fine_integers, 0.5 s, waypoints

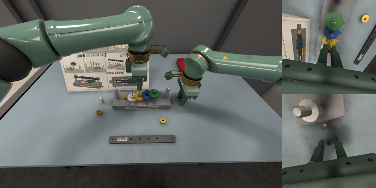R 497 -242 13, 0 0 -100, 99 -12 0, 29. L 522 -48 109, 0 0 -100, -99 12 0, 11. Base. Head -8 49. Camera 216 -11 413, 65 -9 -75, -14 -99 0
49710,-24170,1321,-23508,-20800,53,2870,52216,-4804,10939,20846,-23497,-47,1070,0,0,0,-1389,8538

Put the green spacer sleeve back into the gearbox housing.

49651,-24162,1299,-23514,-20803,35,0,52178,-4810,10741,20845,-23502,-30,0,4,-7,-3,-1384,8535
